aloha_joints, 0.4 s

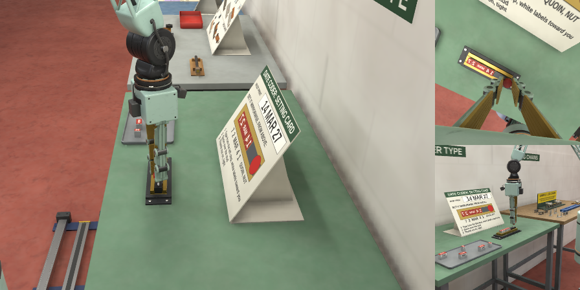R joints 54 29 131 -4 20 -161, 352 -451 85, -2 -1 -100, -93 -36 3, 26. Torso joints 158. Camera -664 -506 758, 86 -8 -51, -8 -100 2
[0.937, 0.508, 2.290, -0.071, 0.349, -2.806, 0.15, 0.158]

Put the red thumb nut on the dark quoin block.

[0.942, 0.519, 2.299, -0.013, 0.321, -2.864, 0.12, 0.158]
